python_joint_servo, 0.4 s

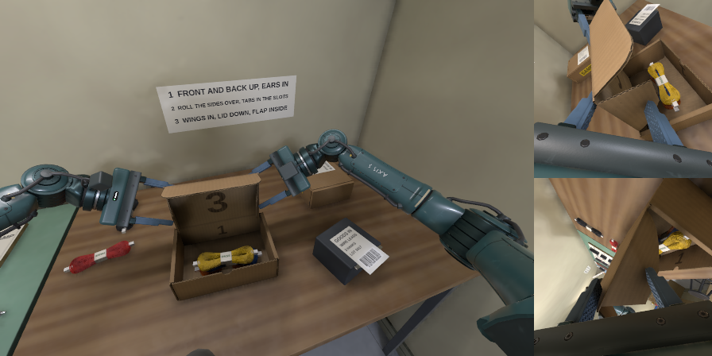R joints 53 41 -47 86 -70 68 -108, 528 -104 181, 7 86 -51, -69 -33 -64, 66. L joints 71 47 -78 86 -49 53 64, 529 94 181, 7 -86 -50, -69 32 -65, 67. Torso joints 394. Base. Camera 113 -22 536, 77 -20 -60, -25 -97 0
right.servo_j([0.920, 0.712, -0.823, 1.494, -1.218, 1.181, -1.880])
right.gripper.move(0.066)
left.servo_j([1.247, 0.820, -1.355, 1.502, -0.855, 0.917, 1.111])
left.gripper.move(0.067)
torso.move(0.394)
base.move(0.000, 0.000, 0.000)

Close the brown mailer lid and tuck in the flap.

right.servo_j([0.859, 0.756, -0.804, 1.589, -1.241, 1.108, -1.922])
left.servo_j([1.219, 0.867, -1.353, 1.598, -0.899, 0.832, 1.075])
